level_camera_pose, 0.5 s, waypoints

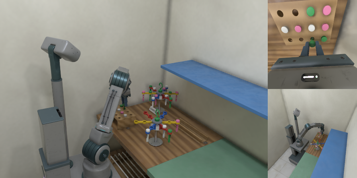R -40 816 1596, 9 99 7, -54 0 84, 21. Base. Camera 934, 1 40 92, 100 -3 0
R490704649509599507446500584021 B500500500

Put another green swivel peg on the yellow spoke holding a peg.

R498681641509599506446500584000
